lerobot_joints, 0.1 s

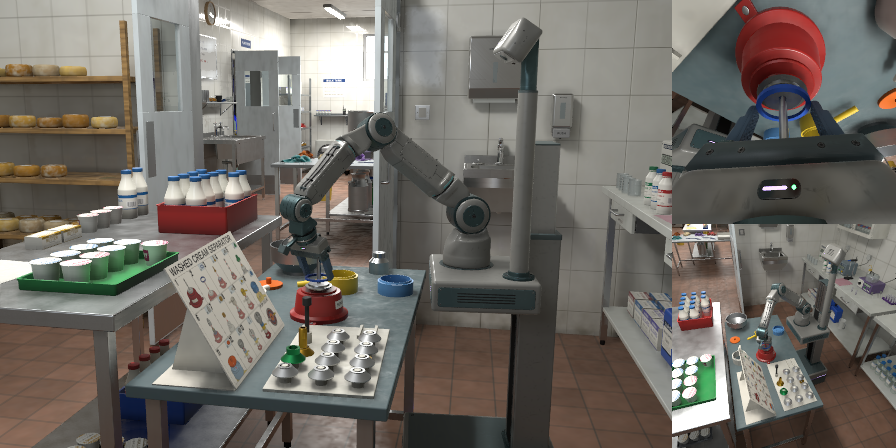R joints -12 45 28 91 -30 75 -8, 495 207 125, -21 -37 -91, 87 -50 0, 76. Torso joints 467. Base. Camera 229 2030 609, 11 -98 -18, -99 -12 0
{"j1.pos": -11.9, "j2.pos": 44.6, "j3.pos": 28.0, "j4.pos": 91.5, "j5.pos": -30.1, "j6.pos": 75.1, "j7.pos": -8.2, "grip.pos": 69, "t1.pos": 466.6, "forward.pos": 0.0, "left.pos": 0.0, "turn_left.pos": 0.0}

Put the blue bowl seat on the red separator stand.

{"j1.pos": -12.0, "j2.pos": 45.0, "j3.pos": 27.9, "j4.pos": 91.8, "j5.pos": -30.2, "j6.pos": 74.5, "j7.pos": -8.0, "grip.pos": 64, "t1.pos": 466.5, "forward.pos": 0.0, "left.pos": 0.0, "turn_left.pos": 0.0}
